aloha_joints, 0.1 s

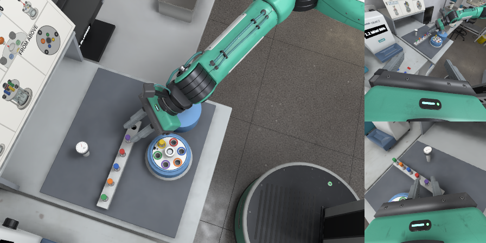R joints 75 28 -88 88 51 -39 -145, 751 -11 84, 60 48 -64, 63 -78 0, 29. L joints 21 53 15 101 -73 87 -43, 560 427 268, 43 -80 -43, -88 -47 0, 110. Torso joints 691. Camera 629 253 909, 1 -36 -93, -97 -21 7
[0.366, 0.917, 0.266, 1.756, -1.275, 1.521, -0.757, 1.00, 1.313, 0.491, -1.538, 1.528, 0.885, -0.674, -2.532, 0.27, 0.691]

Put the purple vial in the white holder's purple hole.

[0.367, 0.917, 0.265, 1.755, -1.275, 1.521, -0.757, 1.00, 1.307, 0.480, -1.541, 1.506, 0.885, -0.663, -2.538, 0.27, 0.691]
